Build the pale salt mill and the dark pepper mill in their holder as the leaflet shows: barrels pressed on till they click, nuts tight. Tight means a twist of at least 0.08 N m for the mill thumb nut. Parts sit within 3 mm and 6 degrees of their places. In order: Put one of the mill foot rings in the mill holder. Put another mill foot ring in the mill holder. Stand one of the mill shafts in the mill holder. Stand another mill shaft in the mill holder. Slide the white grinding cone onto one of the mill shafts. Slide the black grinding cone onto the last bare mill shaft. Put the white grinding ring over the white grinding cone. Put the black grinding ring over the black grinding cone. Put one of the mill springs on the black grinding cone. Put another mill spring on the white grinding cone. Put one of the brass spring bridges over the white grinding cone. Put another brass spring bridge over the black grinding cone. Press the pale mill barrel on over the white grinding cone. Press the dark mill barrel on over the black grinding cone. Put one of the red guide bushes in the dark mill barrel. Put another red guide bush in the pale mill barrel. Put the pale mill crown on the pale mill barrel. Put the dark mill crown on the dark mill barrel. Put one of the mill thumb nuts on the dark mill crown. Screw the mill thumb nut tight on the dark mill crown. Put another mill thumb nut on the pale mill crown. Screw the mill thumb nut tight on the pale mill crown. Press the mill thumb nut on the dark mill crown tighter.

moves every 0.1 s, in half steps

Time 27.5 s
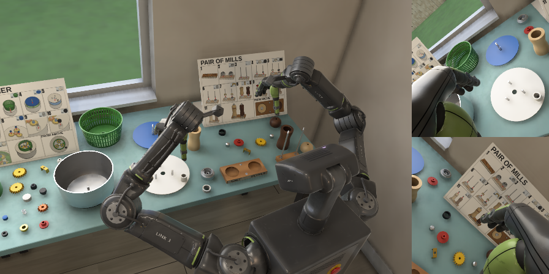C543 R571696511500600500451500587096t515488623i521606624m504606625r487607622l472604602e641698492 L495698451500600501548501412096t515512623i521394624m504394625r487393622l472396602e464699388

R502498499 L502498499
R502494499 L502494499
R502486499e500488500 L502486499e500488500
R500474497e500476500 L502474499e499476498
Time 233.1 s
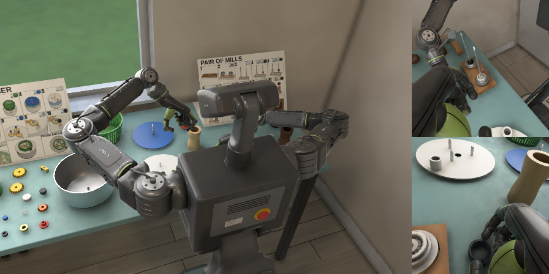C543 R541771510493591458401500516021t517522607i517570608m507544566r490542559l479541554e633707497 L495717487508591458402499480026t517481606i516425608m506456574r490460566l479461559e424691446

Rt499494500m500499505r500499504l500499504
Rt499497499i499505500m500500505r500499505
Rm499499505r500499504l500499504
Rm499500503
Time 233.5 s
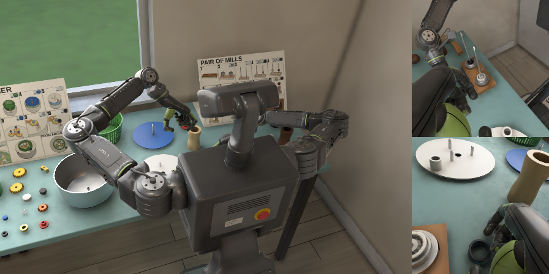C543 R541771510493591458401500516028t516517607i516576608m506544572r490540564l478539558e633707497 L495717487508591458402499480026t517481606i516425608m506456574r490460566l479461559e424691446

Rm500500503r500500502
Rl501500501
Rm500500501
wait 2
R499500496
Rt501505500i501495500
R500500497
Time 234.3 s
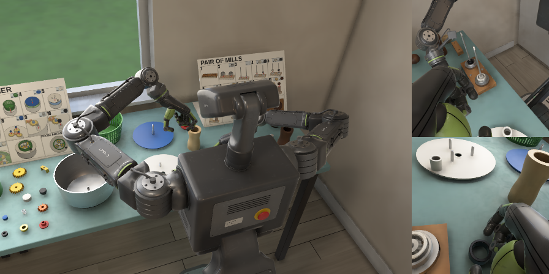C543 R541771509493591458401500516027t516518606i516575608m506544574r490541566l479539559e633707497 L495717487508591458402499480026t517481606i516425608m506456574r490460566l479461559e424691446

Ri501495500
R500498497t500503500i500495500
Ri500495500
Rt500501500i500495500
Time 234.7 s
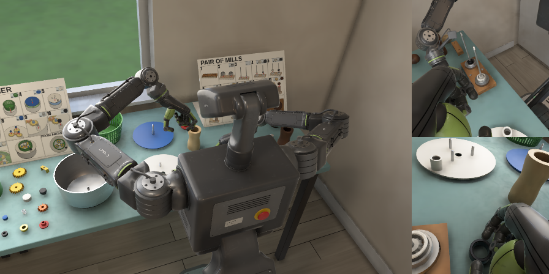C543 R541771509493591458401500516018t516523607i517569608m506544574r490541566l479539559e633707497 L495717487508591458402499480026t517481606i516425608m506456574r490460566l479461559e424691446

Rt501503500i501495500
Rt501504500i500499500
Rt500501499i500499499
Rt500502498i501497498m500500498r500500498l500500499
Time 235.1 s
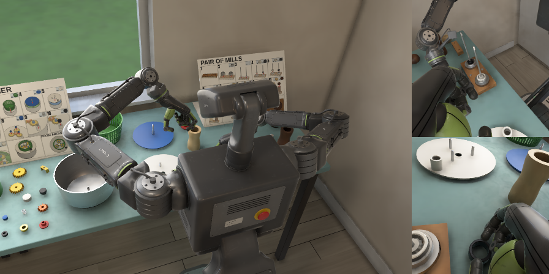C543 R541771509493591458401500516016t517524607i517567608m506544574r490541566l479539559e633707497 L495717487508591458402499480026t517481606i516425608m506456574r490460566l479461559e424691446

Rt500504498i501493497m500500497r500500497l500500497
Rm500500497
Rt500506499i501493498m500500497r500500497
Rm500500497r500500497l501501498
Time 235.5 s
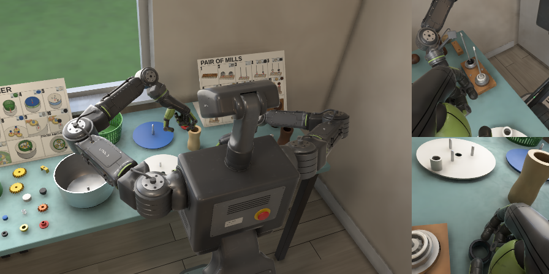C543 R541771509493591458401500516015t517525607i517567608m506544570r490540562l479539556e633707497 L495717487508591458402499480026t517481606i516425608m506456574r490460566l479461559e424691446

Rm500500497l501501498
Rm500500497r500500497l501501498
Rm500500497l500500498
R500496497
R500492497m500500497r500501497l500500498
